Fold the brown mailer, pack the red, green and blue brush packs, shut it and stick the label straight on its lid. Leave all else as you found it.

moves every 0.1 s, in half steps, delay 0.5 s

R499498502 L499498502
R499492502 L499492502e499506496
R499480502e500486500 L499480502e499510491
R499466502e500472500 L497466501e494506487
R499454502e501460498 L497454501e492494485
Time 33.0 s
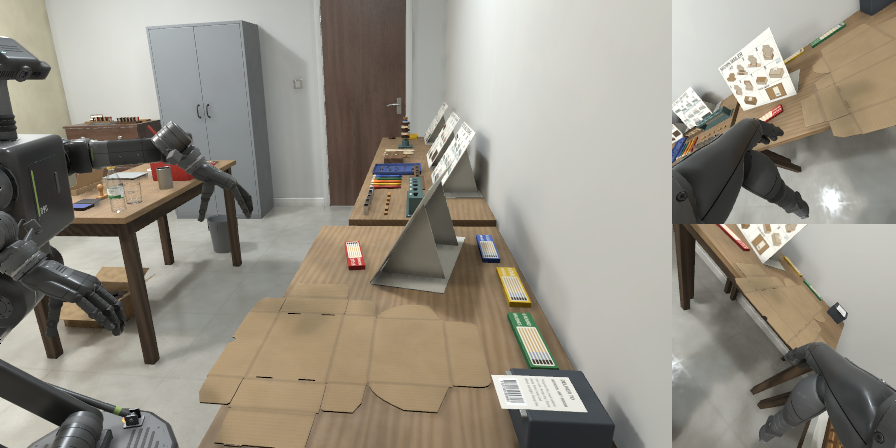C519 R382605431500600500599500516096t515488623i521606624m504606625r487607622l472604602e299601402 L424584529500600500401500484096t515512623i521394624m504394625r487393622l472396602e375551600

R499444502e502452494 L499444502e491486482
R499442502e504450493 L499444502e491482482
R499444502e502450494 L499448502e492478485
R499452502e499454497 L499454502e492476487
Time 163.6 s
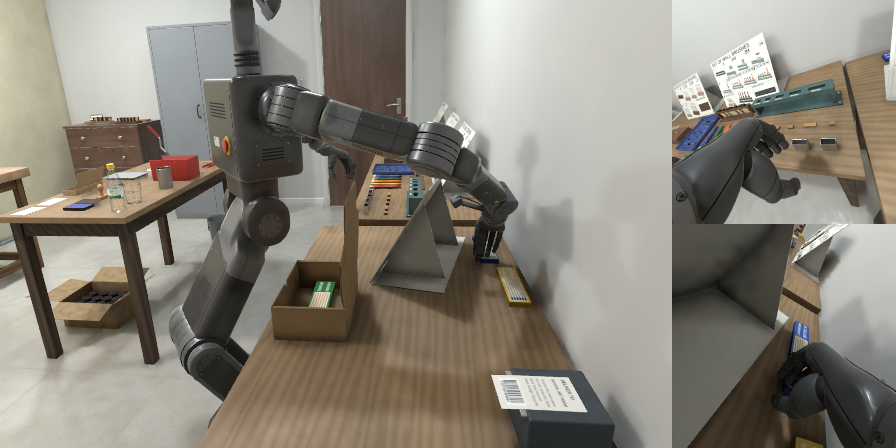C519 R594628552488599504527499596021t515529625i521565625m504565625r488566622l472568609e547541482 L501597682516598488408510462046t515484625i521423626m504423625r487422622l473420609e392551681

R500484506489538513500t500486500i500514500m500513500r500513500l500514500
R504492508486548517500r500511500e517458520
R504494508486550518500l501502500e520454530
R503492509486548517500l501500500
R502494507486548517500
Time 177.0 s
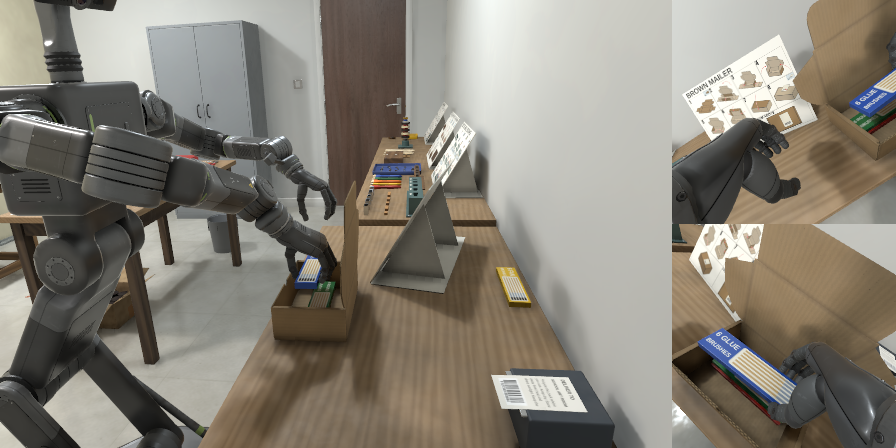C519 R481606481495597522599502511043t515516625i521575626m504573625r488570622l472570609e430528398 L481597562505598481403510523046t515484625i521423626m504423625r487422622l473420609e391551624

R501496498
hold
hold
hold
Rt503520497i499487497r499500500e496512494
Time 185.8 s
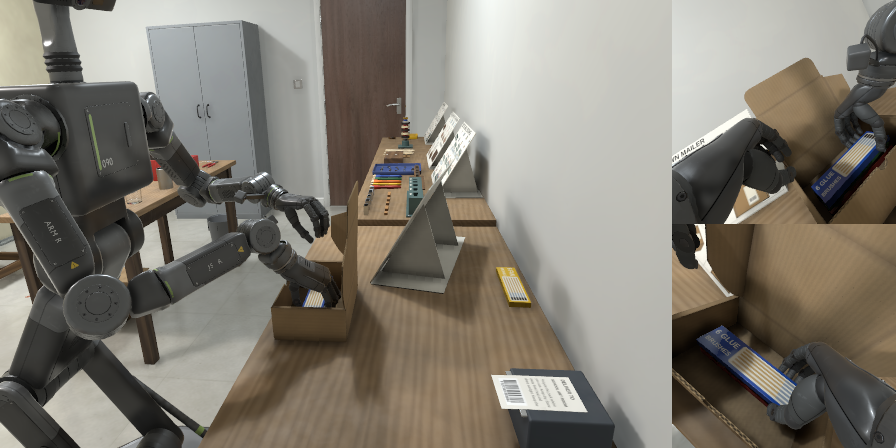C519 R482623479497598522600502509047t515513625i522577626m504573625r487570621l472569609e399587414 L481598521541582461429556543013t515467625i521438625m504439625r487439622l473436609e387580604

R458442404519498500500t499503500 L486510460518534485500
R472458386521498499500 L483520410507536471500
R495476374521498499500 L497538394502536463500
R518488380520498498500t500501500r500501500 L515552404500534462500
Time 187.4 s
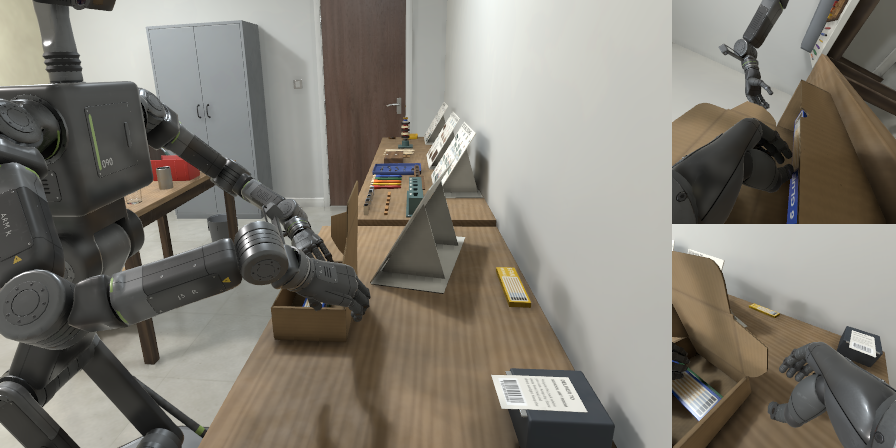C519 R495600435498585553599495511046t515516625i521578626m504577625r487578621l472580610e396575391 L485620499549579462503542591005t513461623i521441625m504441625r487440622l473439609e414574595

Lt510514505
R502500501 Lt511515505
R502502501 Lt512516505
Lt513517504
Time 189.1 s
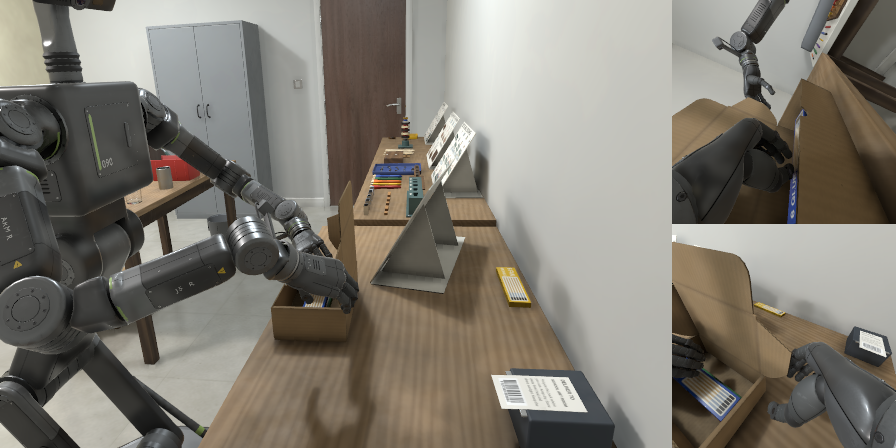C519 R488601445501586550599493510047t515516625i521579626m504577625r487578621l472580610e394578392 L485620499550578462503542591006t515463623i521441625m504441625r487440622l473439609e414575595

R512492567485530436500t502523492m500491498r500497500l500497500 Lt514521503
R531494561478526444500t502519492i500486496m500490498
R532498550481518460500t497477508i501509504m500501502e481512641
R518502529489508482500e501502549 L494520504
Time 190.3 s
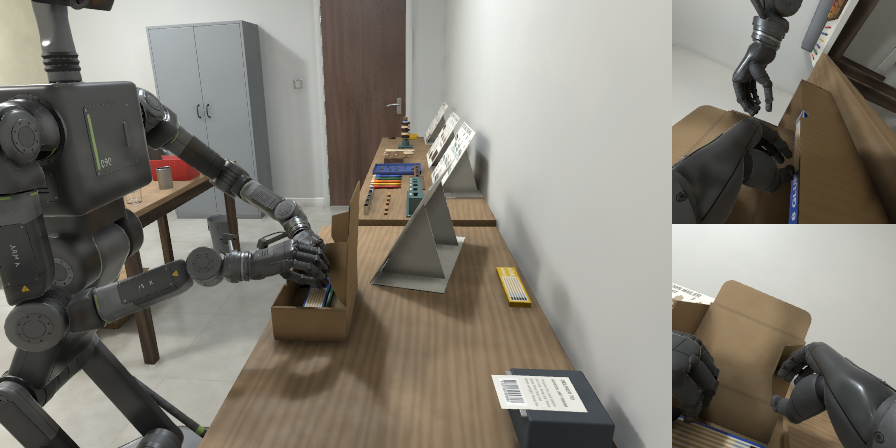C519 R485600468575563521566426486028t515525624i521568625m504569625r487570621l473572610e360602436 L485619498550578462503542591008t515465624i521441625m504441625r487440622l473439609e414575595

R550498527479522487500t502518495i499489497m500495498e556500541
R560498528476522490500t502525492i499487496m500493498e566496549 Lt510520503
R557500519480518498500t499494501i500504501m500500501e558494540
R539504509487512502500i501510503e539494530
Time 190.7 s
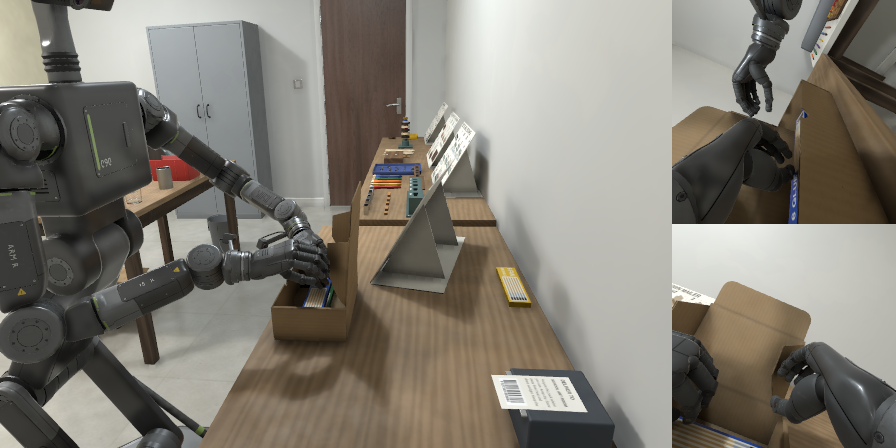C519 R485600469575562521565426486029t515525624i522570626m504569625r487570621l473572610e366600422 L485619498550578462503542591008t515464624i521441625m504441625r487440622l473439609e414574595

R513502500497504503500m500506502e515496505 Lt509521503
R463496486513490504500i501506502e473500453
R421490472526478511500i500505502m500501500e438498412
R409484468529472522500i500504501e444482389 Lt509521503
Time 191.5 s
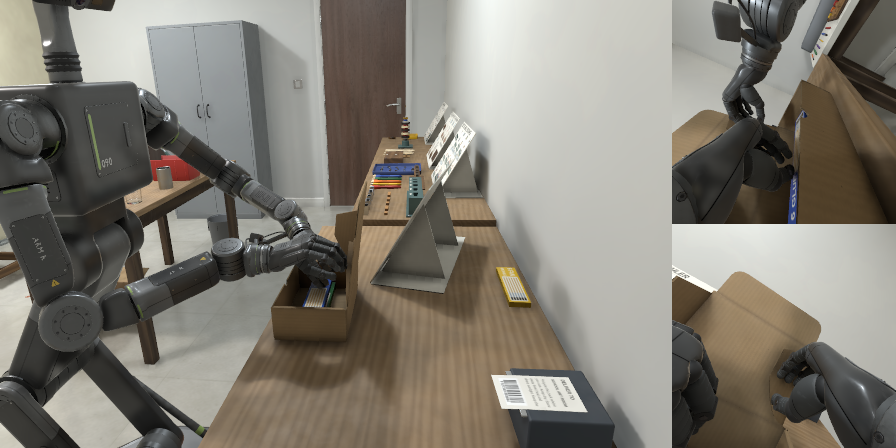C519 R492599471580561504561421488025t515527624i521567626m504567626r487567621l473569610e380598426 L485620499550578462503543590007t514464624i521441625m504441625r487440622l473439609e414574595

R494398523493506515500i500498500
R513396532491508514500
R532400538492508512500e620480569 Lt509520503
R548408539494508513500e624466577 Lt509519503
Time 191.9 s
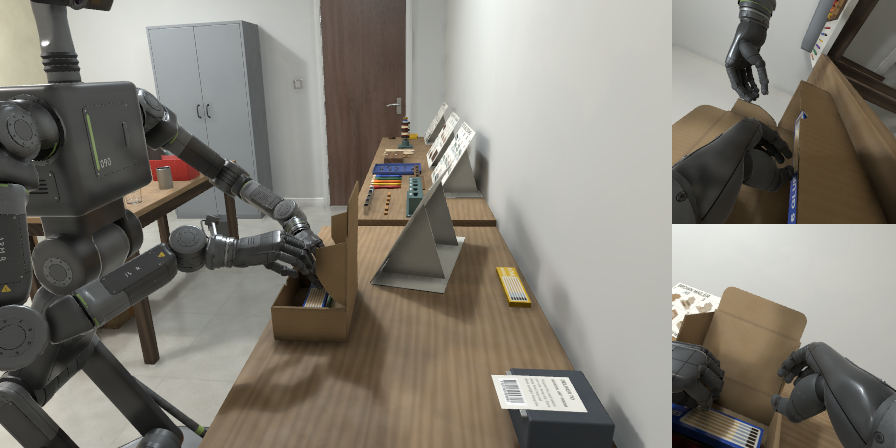C519 R475593467562573528578438488026t515527624i521570626m504567625r487567621l473569610e372592402 L485620498550578462503542591008t513465624i521441625m504441625r487440622l473439609e414574595

R563420538494508513500e617454574
R575436533494508513500e612432551
R582456525492508510500e599414518 Lt508519503
R588470514493508508500e578420511
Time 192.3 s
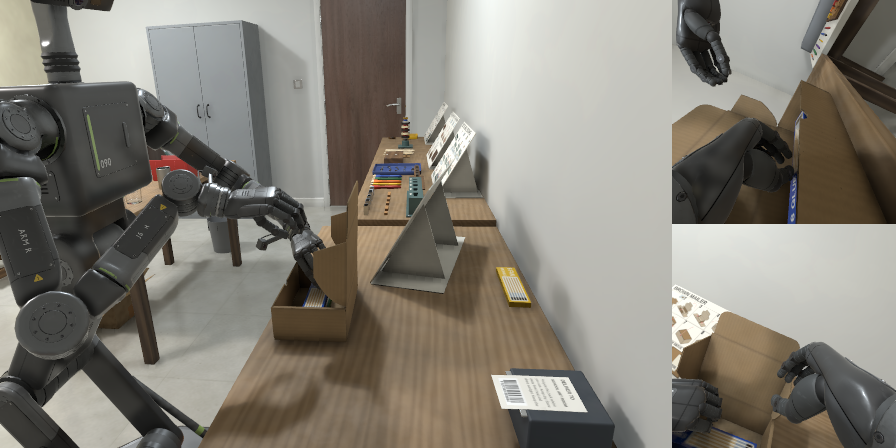C519 R474573472556580522583446486026t515526624i521567626m504568625r487568621l473570610e387589405 L485620498550578462503542591008t513465624i521441625m504441625r487440622l473439609e414574595

R587488505495508509500e550446521
R569498502498506508500e530468523
R538502500
R511502497 Lt508520503
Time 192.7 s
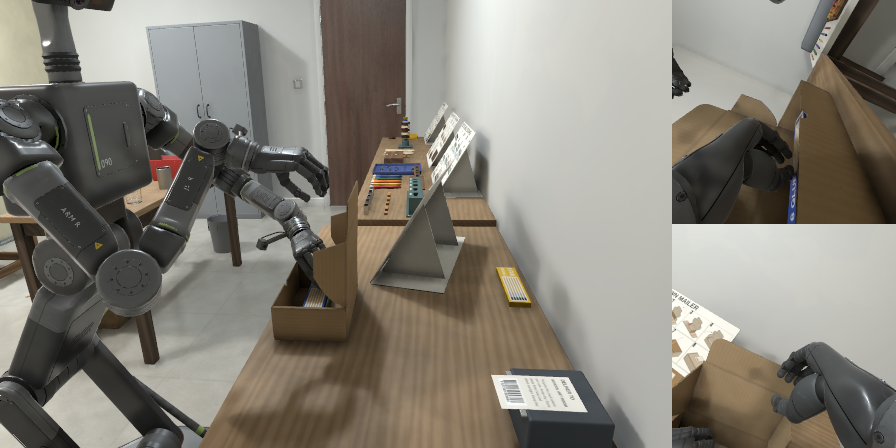C519 R487557480550585515586453483026t515526624i521567626m504568625r487568621l473570610e412579419 L485620498550578462503542591008t513464624i521441625m504441625r487440622l473439609e414574595

hold
hold
hold
R504534499497506478500
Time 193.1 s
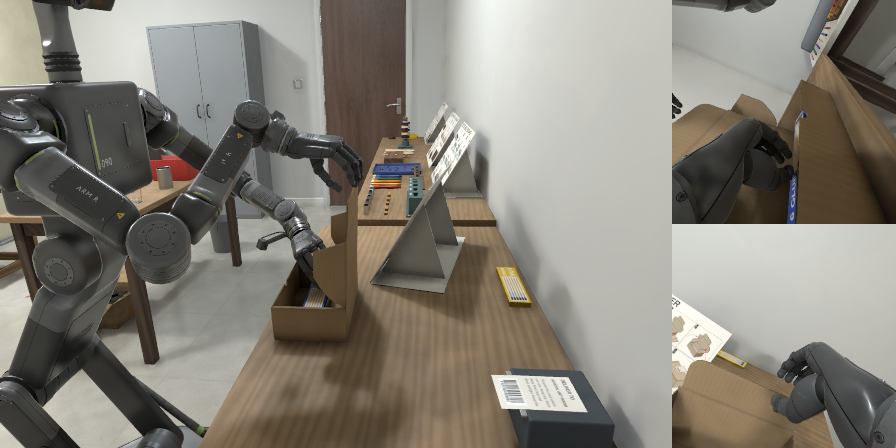C519 R503555481545589509588457481026t515526624i521567626m504568625r487568621l473570610e425566423 L485620499549578462503542591007t513464624i521441625m504441625r487440622l473439609e414574595

R504564501494510454500
R497568503492510441500
R491548503491510436500e442556490
R485532506491512432500e453542497
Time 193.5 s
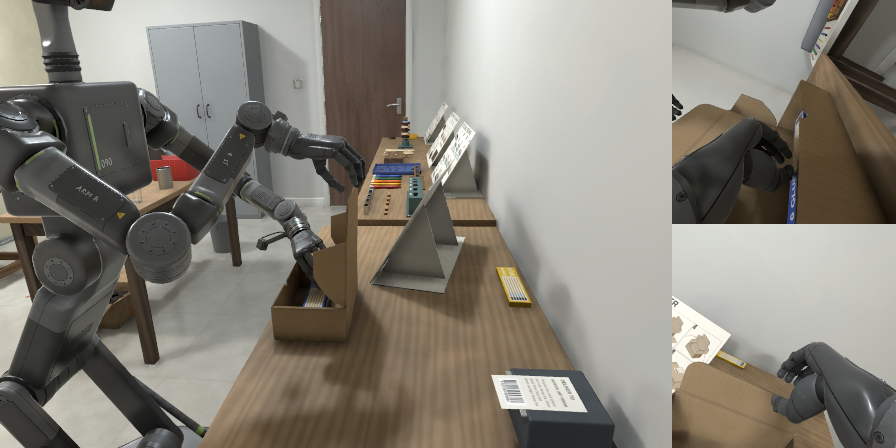C519 R503555481545589510588457481026t515526624i521567626m504568625r487568621l473570610e425566423 L485620499550578462503542591008t513464624i521441625m504441625r487440622l473439609e414574595

R484520505490512427500e463534509
R484522505490512427500e477524520 Lt508520503
R485524506490512429500t501500501e494514530
R485526508493510445500t501503500i500497499m500499499r500496500l500500499
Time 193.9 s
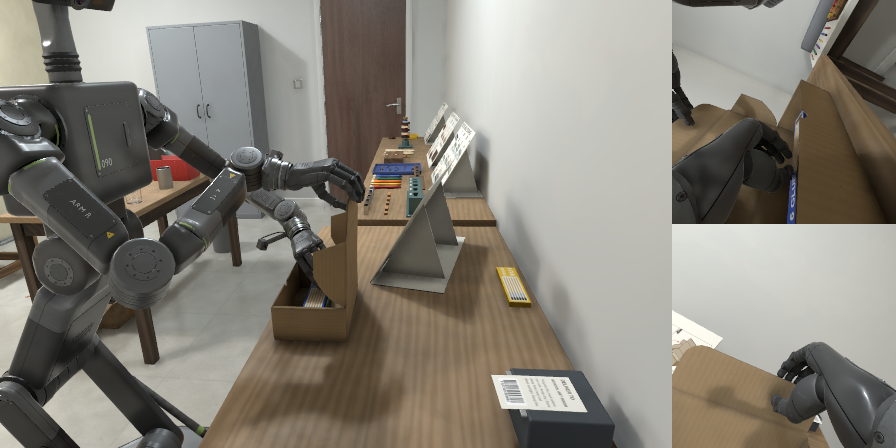C519 R504565481572569502568430478026t515526624i521568626m504568625r487568621l473570610e417576421 L485620499550578462503542591007t513464624i521441625m504441625r487440622l473439609e414574595

R483530507497506470500t501508498i500494498m500497499r500494500l500501499
R480540504500502494500t502512497i500493498m500496499
R480550502503500511500t502508498m500498499r500498499
R481558500506498521500t501503500m500499500r500497499 Lt509519503
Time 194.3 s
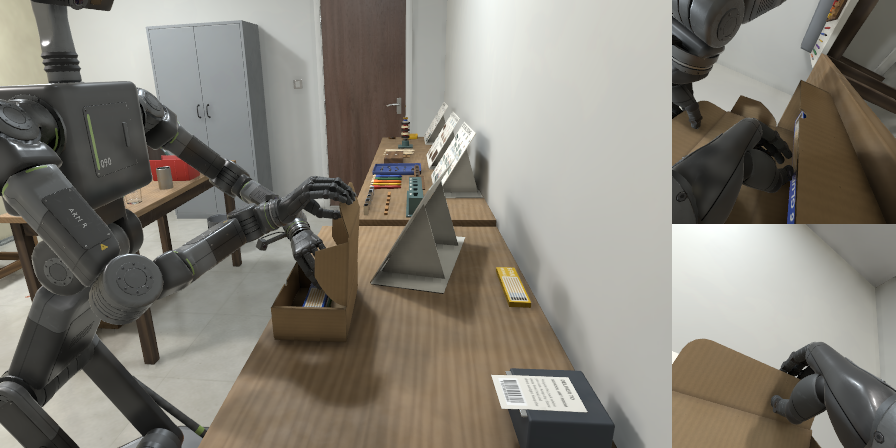C519 R501567481597524491522405480027t514525624i521568626m504568625r487568621l472576610e409583422 L485620498550578462503542591008t513465624i521441625m504441625r487440622l473439609e414574595

R487558500506496525500t499491503i500506502m500503501r500503500l501489501 L499518504501500503500
R499558497505496525500t499490503i500508502m500503501l501487501
R508558494503496522500m500502501l500489500
R519558494i499502500r501495499l500492500
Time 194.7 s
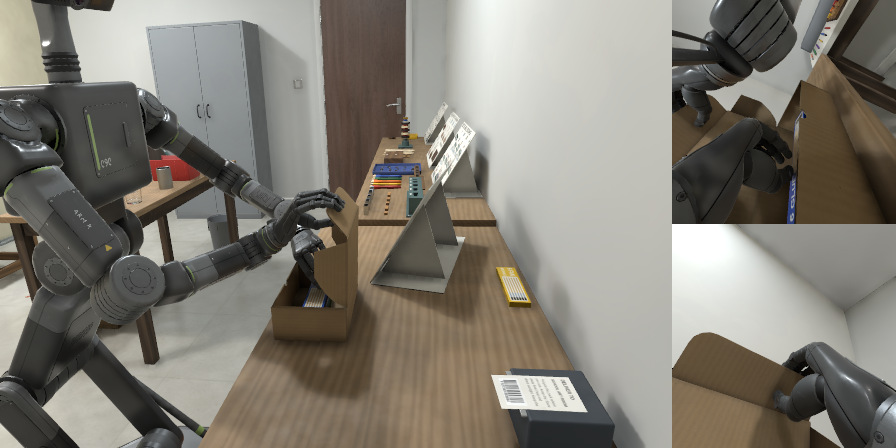C519 R497572483599507488505402483014t515534622i521562624m504564624r487566622l472581608e408585426 L485620498550578462503542591008t513465624i521441625m504441625r487440622l473439609e414574595

R521552492503500509500m499493499r501493498 Lt509518503
R489534496503500509500i499497500m499488497r501490497l500501500
R444502505503498511500i500497500m499489497r500492498l500503500e471512480 L497518501t509518504
R408476510505498518500m500490497r500497500l499504500e456516469
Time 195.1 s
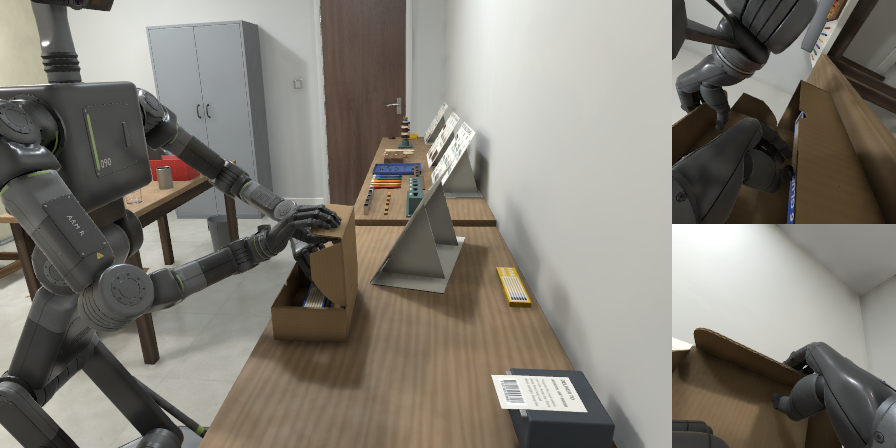C519 R494582483597522491520404481027t515528624i521569626m504572626r487573623l473572609e403588425 L485620499550578462504542590008t513465623i521441625m504441625r487440622l473439609e414575595

R398452511506496527500t500497500i501501500m500496498r499504501l499505500e452516472 L497514501
R431424505505496537500t500492500i500507500m500505499r500511501l500509500e476508484 L497490501
R479402499507494544500t500499500i500501500m500502500r500504501l500502500e514494502 L494462506503500505500
R518402497508494551500t500496500i500504500m500507501r500505500l500504500e550482527 L480442523500492513500t508513502
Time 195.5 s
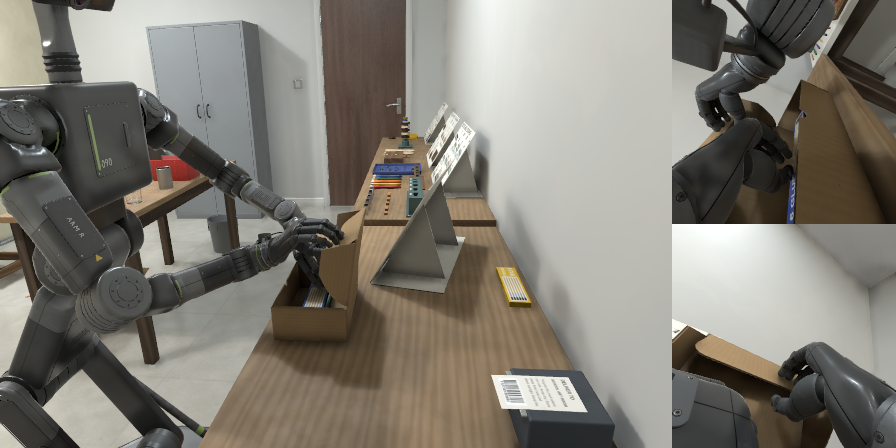C519 R493589483596528492526406480029t515526625i520570626m504571626r488567621l473567609e401589425 L485620499550578462503543590008t513464623i521441625m504441625r487440622l473439609e414575595

R539414496507496555500m501505501e573470547 L465430543499484521500t499497499e486446561
R560434497508496559500e588454560 L464434564499480527500t494487498e466454565
R578456500507496561500e593440564 L474442578499480527500t494486497
R589478500509496562500m500501500 L490452589499480527500t496490498
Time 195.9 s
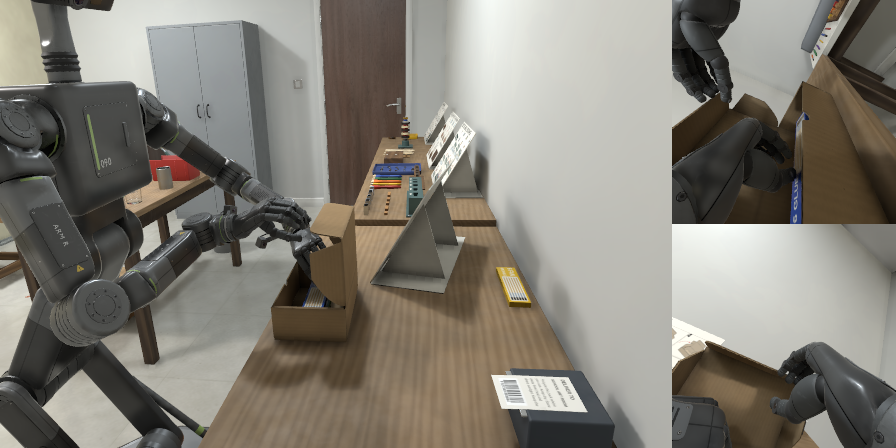C519 R476578485587549496547414478034t515521625i521572626m503568624r488572621l473575609e393592420 L484617499549578462503542591017t517473626i521441625m504441625r487440622l473439609e415573596

R586500501508496559500e576426544 L504462592499480527500
R571524500507496555500e566424517 L518472594499480527500
R556540497507498549500e553432498 L524480592499480527500
R529532495505500531500e529460495 L514488559501488517500
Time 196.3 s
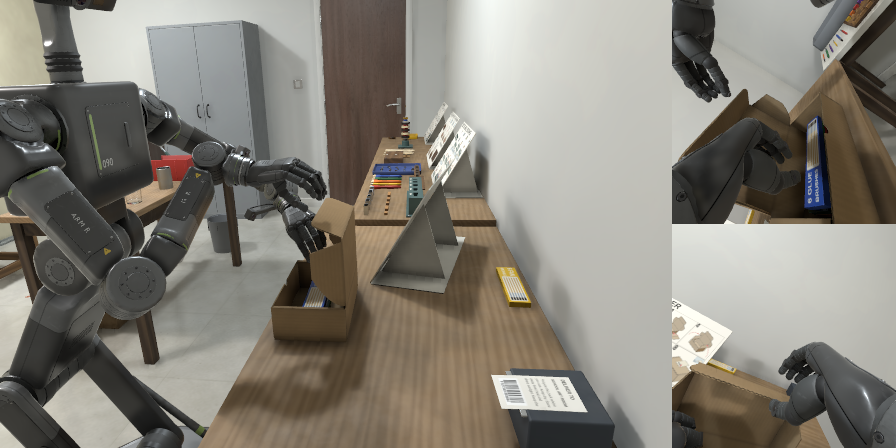C519 R486563485560580502578442475039t514519625i521574626m504574625r488575621l472577609e408586428 L478605510540586467486541590016t518472626i521441625m504441625r487440622l473439609e413563607

R508514494503502511500e511484497 L503494522502496507500
hold
L497498497
hold
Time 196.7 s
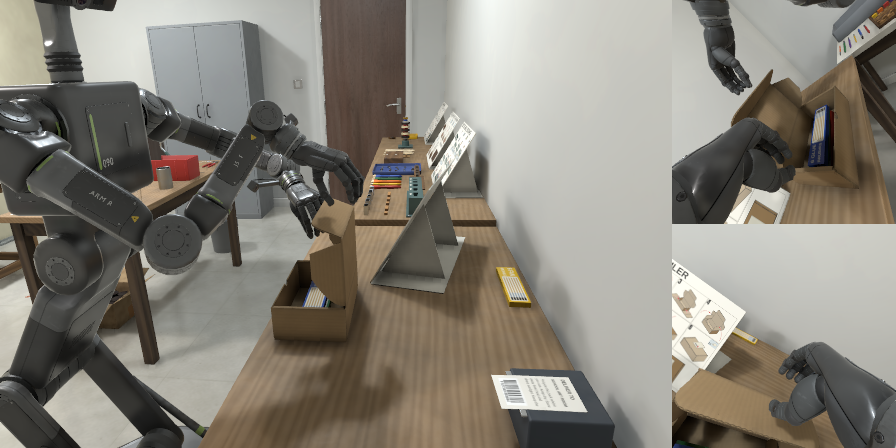C519 R501565486521597508595481476040t514519625i521574626m504574625r488575621l472577609e424570438 L479598531527592472465536586009t515466624i521441625m504441625r487440622l473439609e406551618

hold
hold
R497498497 L497498497
hold
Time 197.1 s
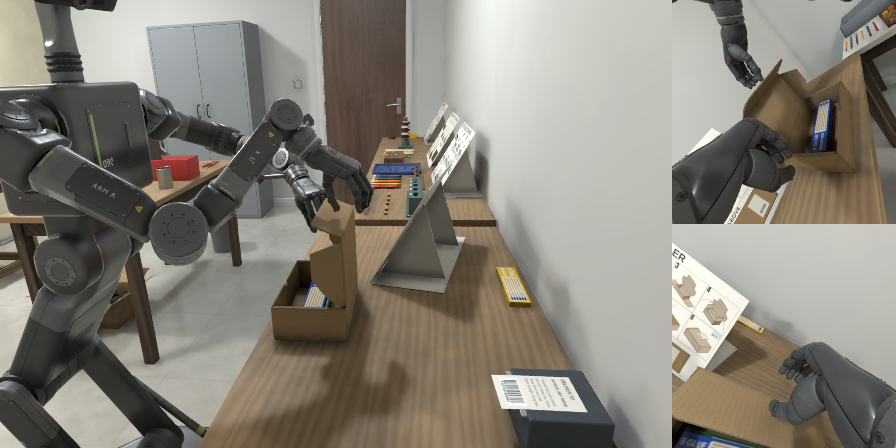C519 R503568486512599510597491476040t514519625i521574626m504574625r488575621l472577609e428565437 L480597536523594473460534585009t515465624i521441625m504441625r487440622l473439609e404548620

hold
hold
R481528500503498511500t501497499i500502499m500503500r500503500l500502500e498502487
R465556503504498520500t501500499i500500499m500501500r500501500l500501500e497502472
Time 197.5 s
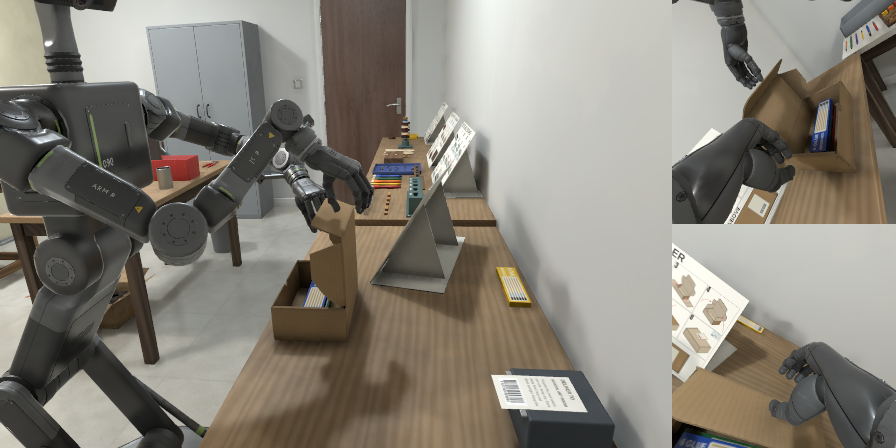C519 R503569486512599510597491476040t514519625i521574626m504574625r488575621l472577609e428565437 L481597536523594473460534585009t515465624i521441625m504441625r487440622l473439609e405548620

R466558501501500515500e494504468
R473546499501500504500t500502500i500498500m500497500r500497500l500498500e492508472
R472532501499502491500t500504500m500499500l500497500e483518475
R468524502496502480500t501516498i500492499m500496499e474530477
R456520505494502467500t501513498i500494499m500498499r500496500l500496500
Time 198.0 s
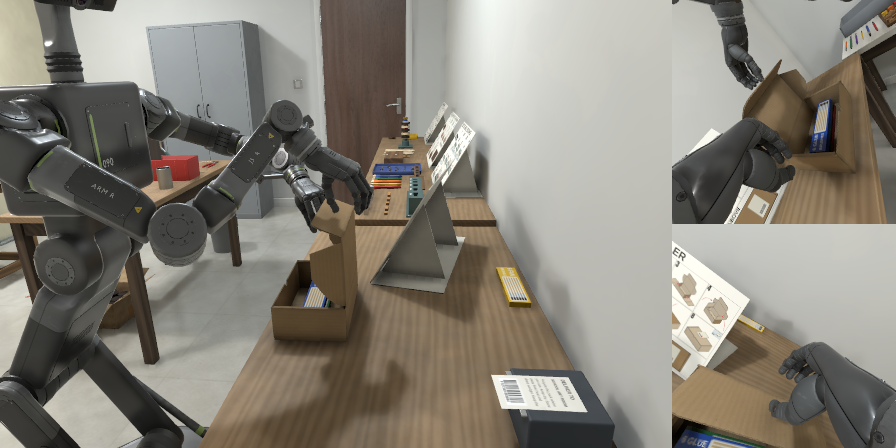C519 R501571486509599511597494476041t515519625i521575626m504575625r488575621l472577609e428565435 L480597536523594473460534585009t515465624i521441625m504441625r487440622l473439609e405548620

R446524505495500458500t500504500i500497500m500498500r500499500l500496500 L497498497
R439530505495500456500t499493501i500504501m500501501l500501500
R437538505495500456500t499492501
R439544505495500452500t499492501e440544470
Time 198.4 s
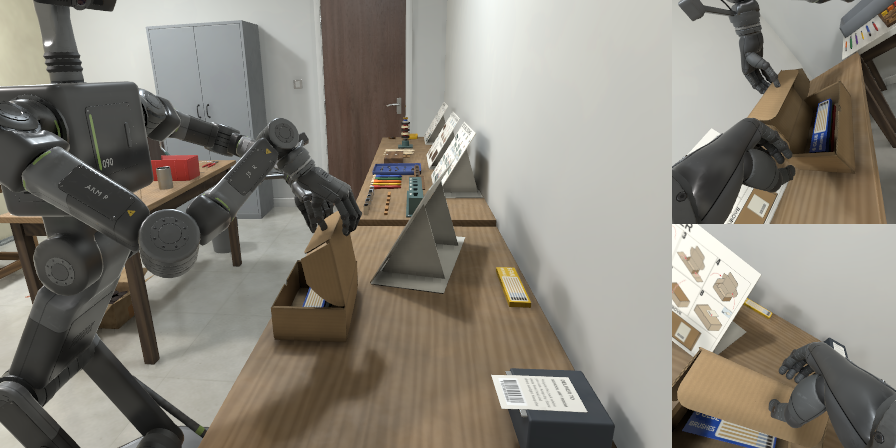C519 R495581486505599511597498476039t515520624i521574625m504574625r488574621l472576609e426567429 L480597536523594473460534585009t515465624i521441625m504441625r487440622l473439609e405548620

R443550507494500448500t499495501i500501500e440540472
R450554505494498448500r500499500e442536479
R458554505495498452500t500500501i500499500l500498500e448530485
R467552504497498459500t501509499i500496500m500498500l500494500
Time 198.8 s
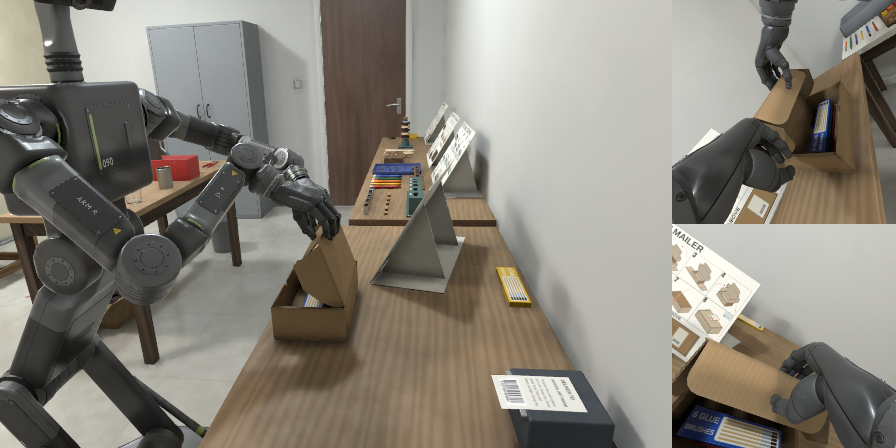C519 R486585488532595507593471476031t516525624i521571625m504573625r488574622l473574609e416577423 L480597536523594473460534585009t515465624i521441625m504441625r487440622l473439609e405548620

R476548503500498468500t501510498i500496499m500498499
R482540503501500485500t501510498i500496499m500497499l500499500
R487530500504502501500i500497499m500496499r500498500l500499500
R491520501506502515500
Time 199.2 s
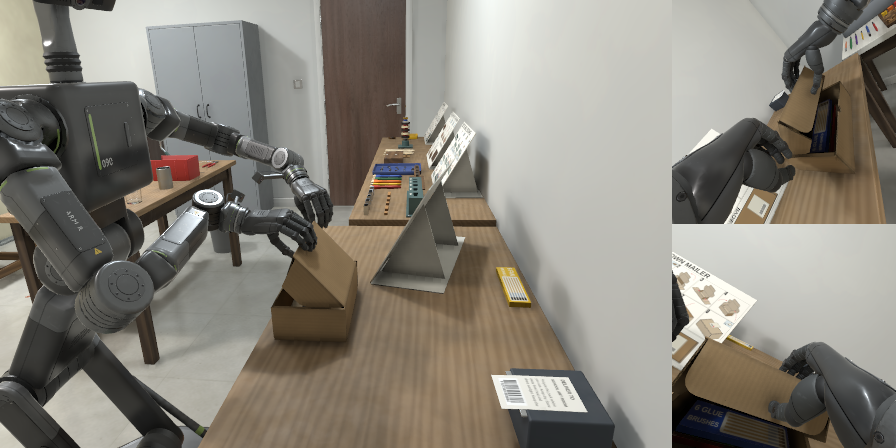C519 R475594489563578503576439478042t515517625i521574626m504574625r488574622l473576609e404585417 L480597536523594473460534585009t515465624i521441625m504441625r487440622l473439609e405548620

R492516499504502527500t500504500i500498500m500498500
R489514501503498543500t500501500i500500501m500499500r500499500l500501500e507496498
R484514503501492555500t500499500i500502500m500501500r500501500e517490493
R484516503500490552500t500497500i500503500m500502500r500502500l500502500
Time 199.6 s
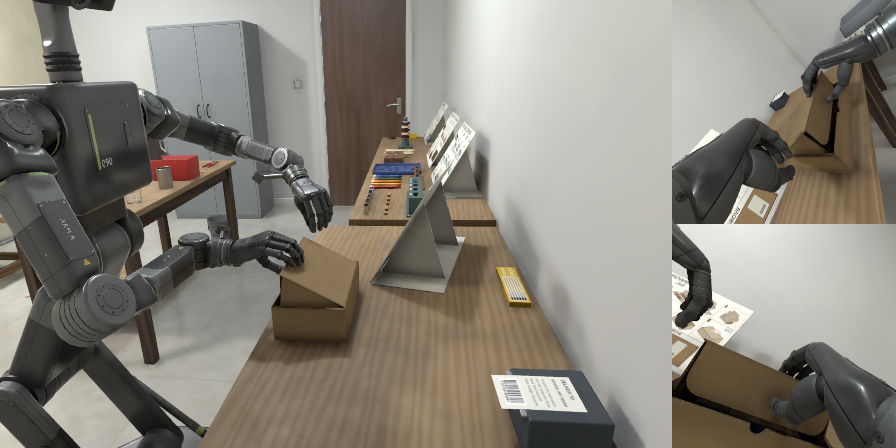C519 R470604490578562503562424480034t515522624i521571625m504573625r488574622l473573609e397589416 L480597536523594473460534585009t515465624i521441625m504441625r487440622l473439609e405548620

R487520502498492544500t500496500i500503500r500504500l500503500
R489520501498494533500t500496500i500503500m500501499r500504500l500503500
R492518499497496522500t500496500i500503500m500501499l500503500
R494514498498498514500r500501500
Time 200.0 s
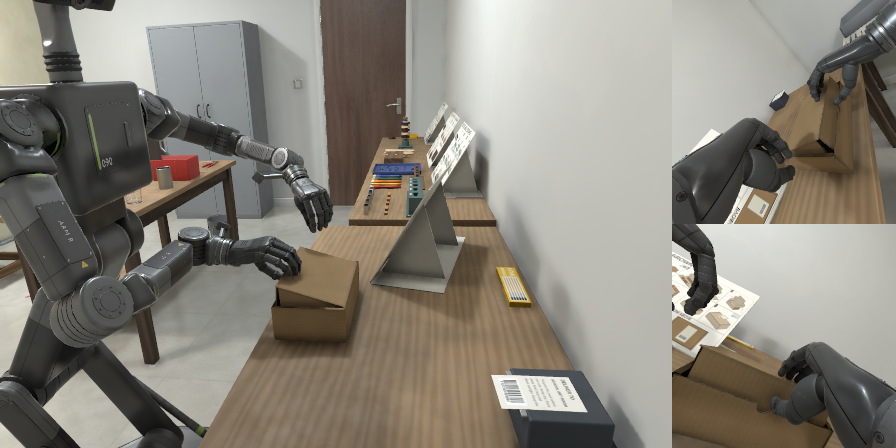C519 R467608490565576504575438478032t515524624i521570625m504573625r488574622l473573609e396590417 L480597536523594473460534585009t515465624i521441625m504441625r487440622l473439609e405548620

R498510499498500508500
Rm500498500
R499502497499500502500
Rm500497500
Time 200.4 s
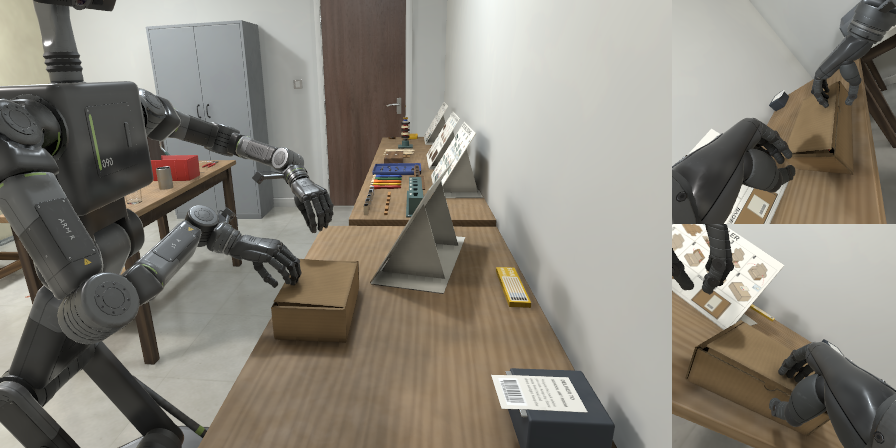C519 R464613491537593506592465483040t515521624i521573625m504577625r487577622l473576609e399588417 L480597536523594473460534585009t515465624i521441625m504441625r487440622l473439609e405548620

hold
R499498497t500502500i500498500r500497500l500498500
R499474497t500508500i500492500m500492500r500491500l500492500
R496444499t500511500i500489500m500489500r500488500l500489500e522488505
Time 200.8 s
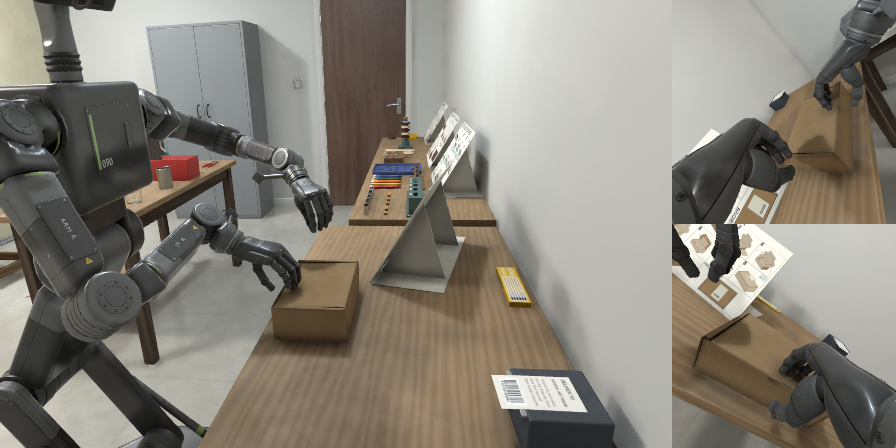C519 R463615491530595505594471485044t515518624i521575625m504579625r487578622l473577609e399588418 L480597536523594473460534585009t515465624i521441625m504441625r487440622l473439609e405548620

R489414501t500510500i500489500m500489500r500488500l500490500e530484510
R483406501t500507500i500496500m500490500r500494500l500495500e530484516
R487438500t500502500i500497500m500496500r500496500l500497500
R494476498t500502500m500497500
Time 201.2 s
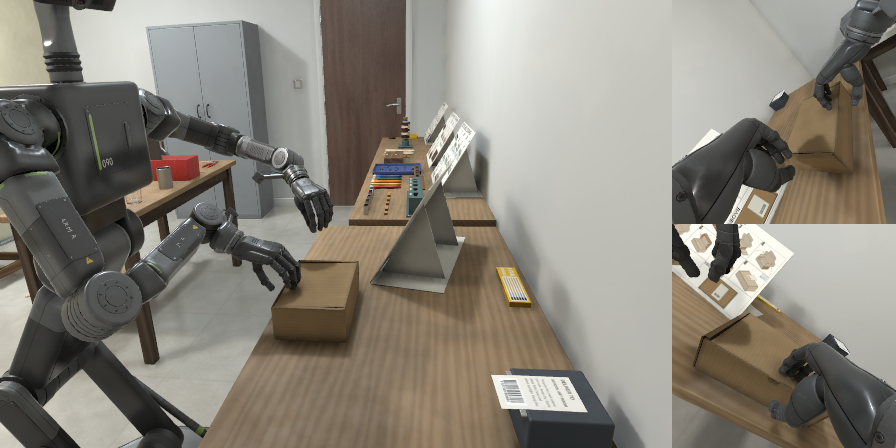C519 R463615491530595504595471485042t515519624i521574625m504577625r487577622l473576609e399588418 L480597536523594473460534585009t515465624i521441625m504441625r487440622l473439609e405548620

Rt501506498i500495499m500499500
Rt500500501i500499500
Rt500505499i500497499m500499500
Rt501515496i499492498m500496499
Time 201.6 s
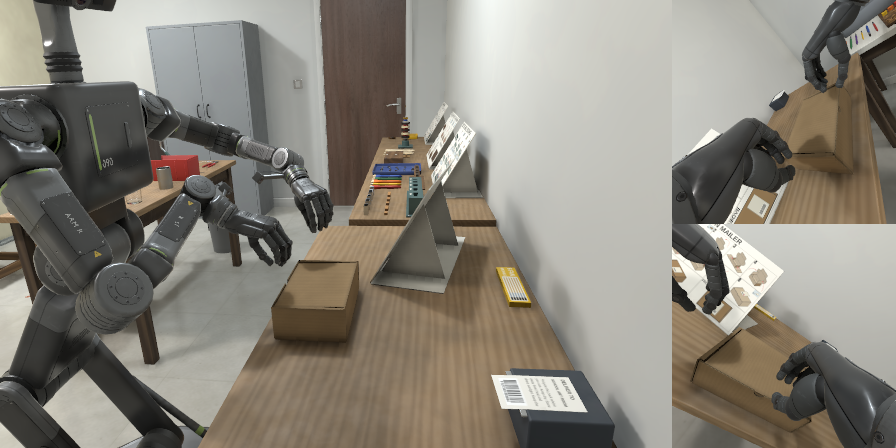C519 R460598492530595505595471485018t515530624i521563625m504564625r487564622l473565609e404586419 L480597536523594473460534585009t515465624i521441625m504441625r487440622l473439609e405548620

R500498500t500499500i500502500m500499500
R500496500
Ri500506502m500502501
Ri500502501
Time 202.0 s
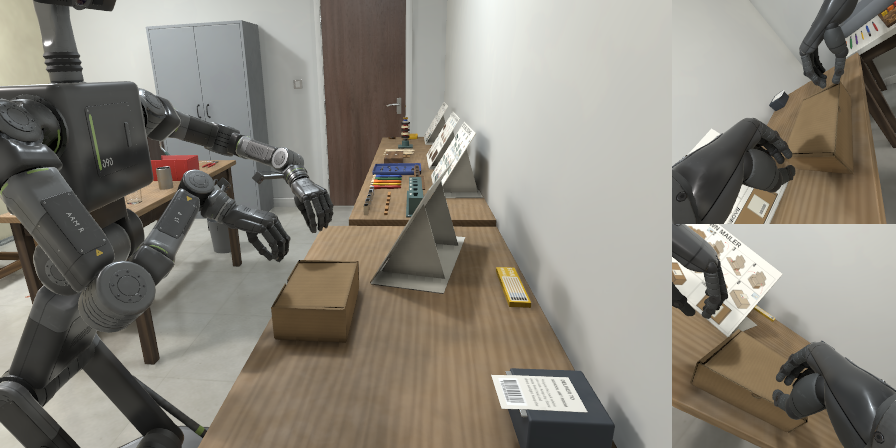C519 R460597491530595505595471485014t515533624i521560625m504563625r487562622l473564609e405585420 L480597536523594473460534585009t515465624i521441625m504441625r487440622l473439609e405548620

hold
hold
B503498502
B513492507
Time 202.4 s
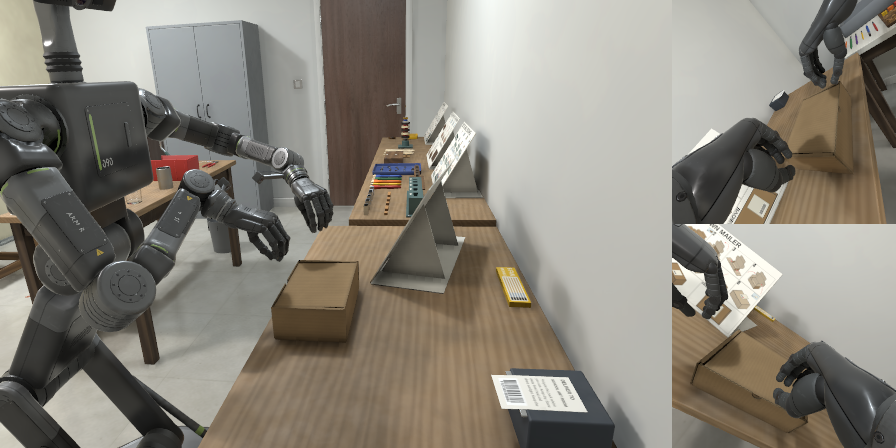C519 R460597492530595504595471485012t515534624i521561625m504561625r487562622l473564609e405585420 L480597536523594473460534585009t515465624i521441625m504441625r487440622l473439609e405548620

B526483514
B537476519
B544473522
B543473522
B537476519
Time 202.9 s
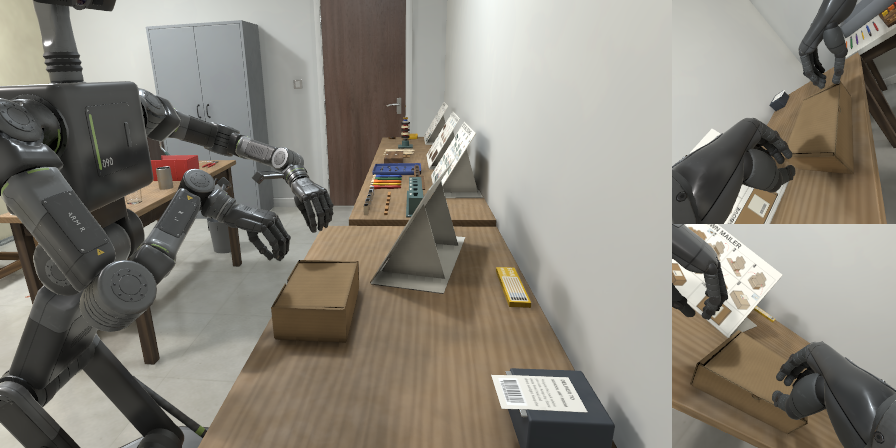C519 R461596492530595505595471485015t515532624i521562626m504562625r487562622l473564609e406585420 L480597536523594473460534585009t515465624i521441625m504441625r487440622l473439609e405548620

B527483514
B513492507
hold
hold
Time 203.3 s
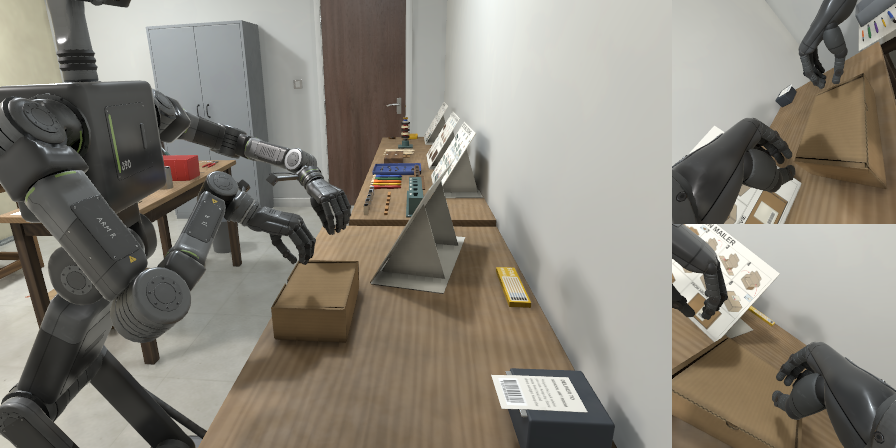C519 R477597484529595507595471491015t515532624i521562626m504562625r487562622l473564609e423585411 L494597529524594475455534583009t515465624i521441625m504441625r487440622l473439609e412548611

hold
hold
hold
hold
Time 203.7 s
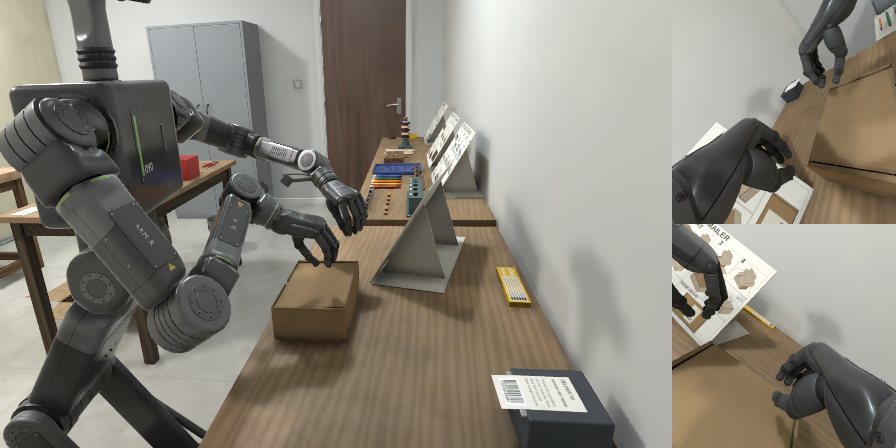C519 R487597481529595508596472494015t515532624i521562626m504562625r487562622l473564609e438585405 L502597527525594476452533581009t515465624i521441625m504441625r487440622l473439609e417547605

hold
hold
R504494451497504489500
R514492399495506477500 L499498497
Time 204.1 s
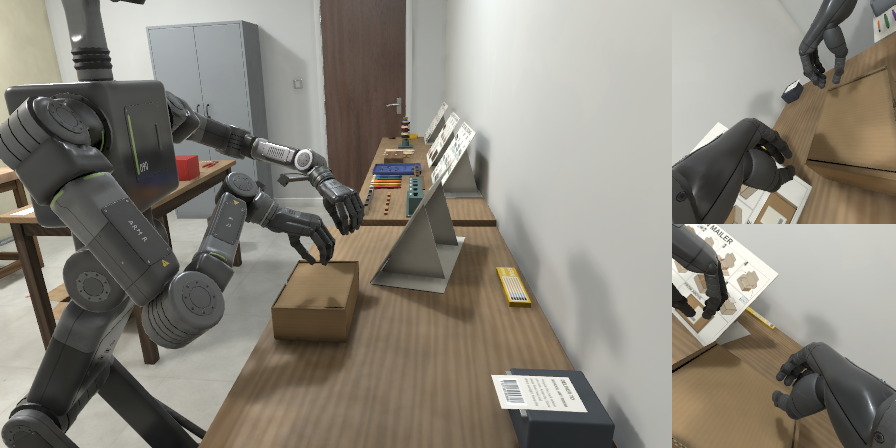C519 R485597482529595507596471494015t515532624i521562626m504562625r487562622l473564609e438585406 L501597528525594476452534581009t515465624i521441625m504441625r487440622l473439609e417548605

R526496376494506473500e468476384
R534502377494508473500e467466388
R544506380494508473500e462462397
R548510385494508473500e458462410
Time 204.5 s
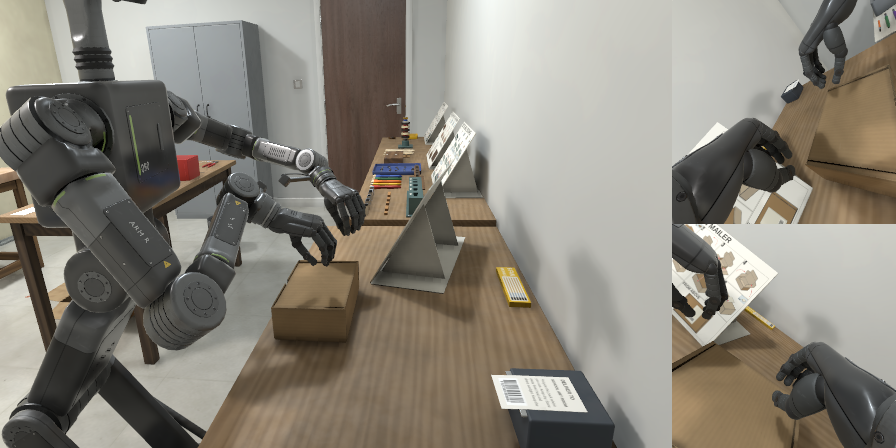C519 R486597481530595507595470494015t515532624i521562626m504562625r487562622l473564609e438585405 L501597528525594476452534581009t515465624i521441625m504441625r487440622l473439609e418548604

R556514386492508472500e458462423
R561518390493508470500e464464438
R565522393493508470500e473470455
R568524396492508472500e480480470
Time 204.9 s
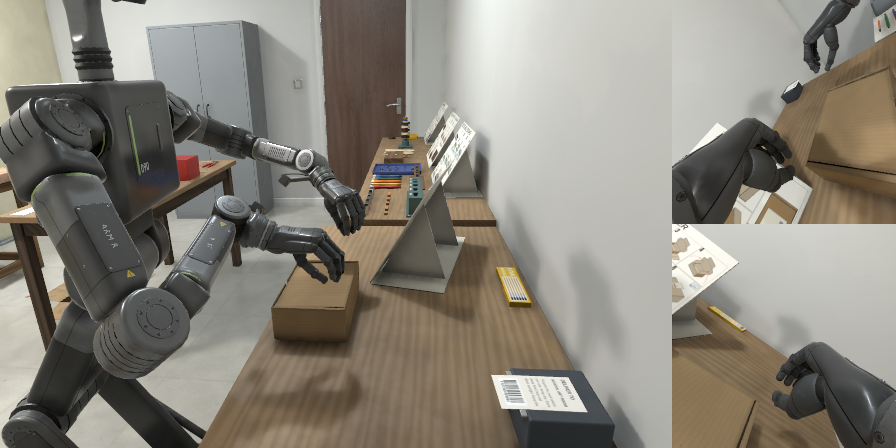C519 R493596455548588501587452491015t515532624i521562626m504562625r487562622l473564609e432581383 L501597527525594476452534581009t515465624i521441625m504441625r487440622l473439609e418548604

R570526403494508473500e490490486
R572528410494508473500e501500498
R573528419494508475500e511508512
R576528428495508477500e522514524
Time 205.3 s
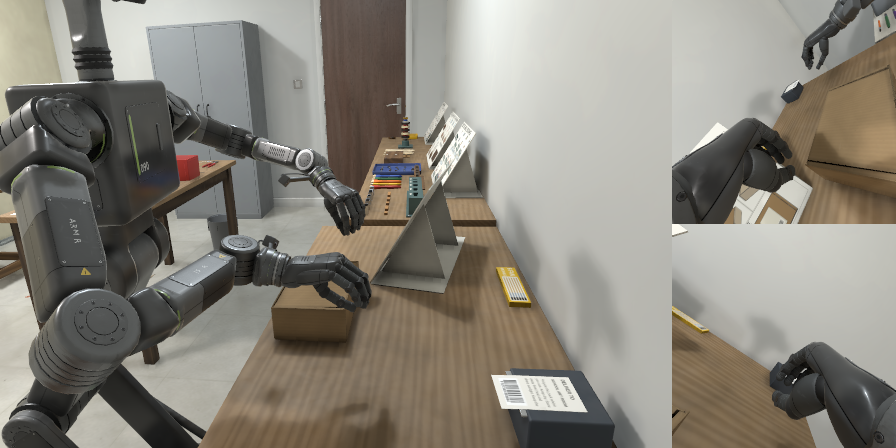C519 R506599431565575493575434489015t515532624i521562626m504562625r487562622l473564609e423573366 L501597528525594476452534581009t515465624i521441625m504441625r487440622l473439609e418548604

R576530436496506480500e531516535
R574532448497504484500e537516542
R571530462497504489500e544514546
R563528474499502496500
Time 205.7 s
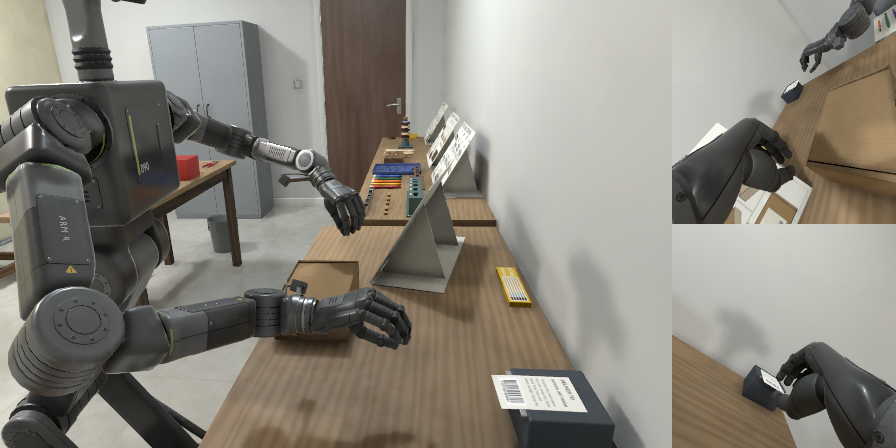C519 R522605411578561486560421489015t515532624i521562626m504562625r487562622l473564609e421570362 L501597527525594476452534581009t515465624i521441625m504441625r487440622l473439609e418548604

R537514489
R513502498
hold
hold
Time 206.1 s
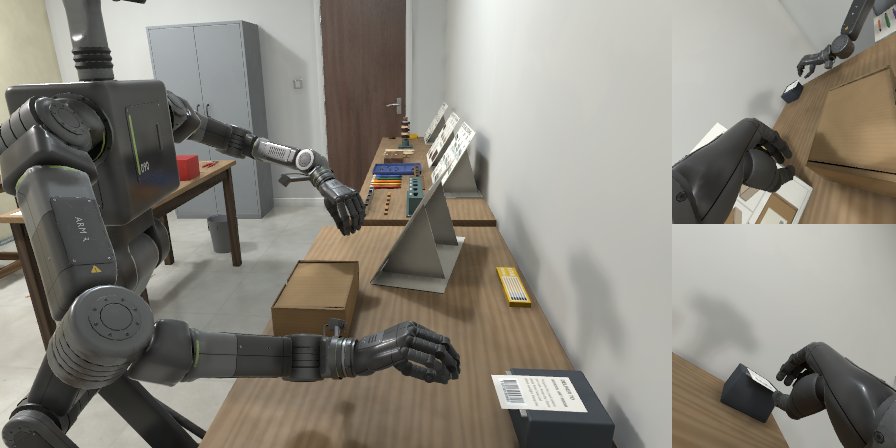C519 R539611397585549481548413489015t515532624i521562626m504562625r487562622l473564609e427573369 L501597527525594476452534581009t515465624i521441625m504441625r487440622l473439609e418548604

hold
hold
R497498501
hold
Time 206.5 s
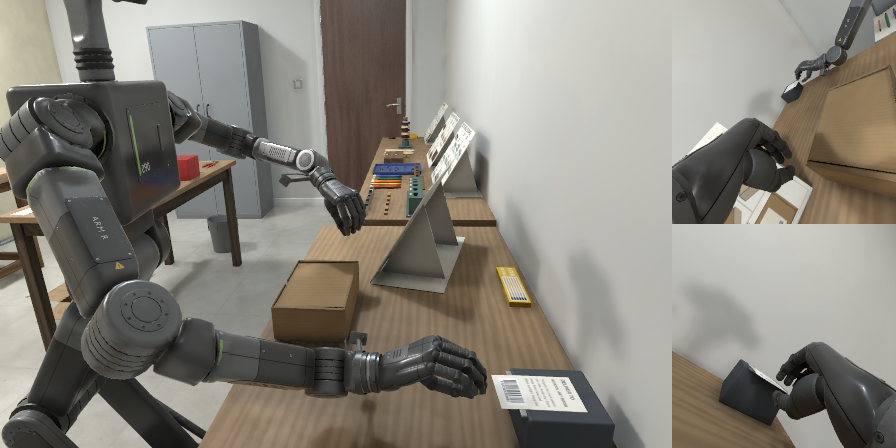C519 R546614395585548481547413489015t515532624i521562626m504562625r487562622l473564609e433574375 L501597528525594476452534581009t515465624i521441625m504441625r487440622l473439609e418548604

hold
hold
R520504496498500493500
R542510493497500489500
R548506495
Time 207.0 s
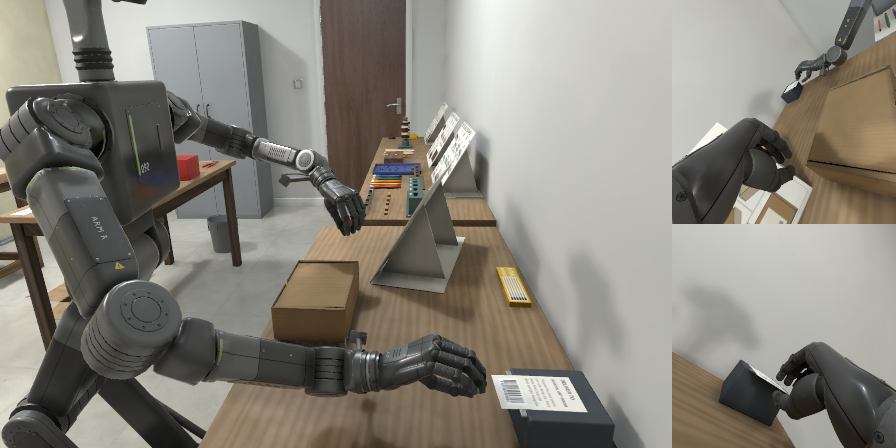C519 R546614395585548481547413489015t515532624i521562626m504562625r487562622l473564609e433574375 L501597527525594476452534581009t515465624i521441625m504441625r487440622l473439609e418548604

R537500495
R520498496
hold
hold
Rt500502500i500497500m500497500r500497500l500497500
